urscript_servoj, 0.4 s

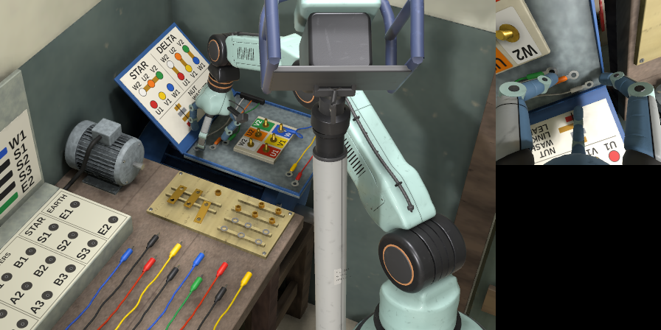R joints -12 43 62 10 60 -75, 606 187 36, 2 21 -98, 12 97 21, 71, tips 0 -43 145, 38 22 146, -37 22 146. Torso joints 166. Base. Camera -847 685 1344, 68 -28 -67, -37 -93 2
servoj([-0.2179, 0.7541, 1.0862, 0.1797, 1.0522, -1.3160])
rq_move(128)
set_thumb([0.000, -0.043, 0.145])
set_index([0.038, 0.022, 0.146])
set_middle([-0.037, 0.022, 0.146])
set_torso([0.166])
set_base([0.000, 0.000, 0.0000])

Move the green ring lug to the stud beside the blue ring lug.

servoj([-0.2269, 0.7582, 1.0437, 0.1054, 1.1199, -1.1804])
rq_move(172)
set_thumb([0.000, -0.031, 0.134])
set_index([0.027, 0.016, 0.133])
set_middle([-0.026, 0.015, 0.133])
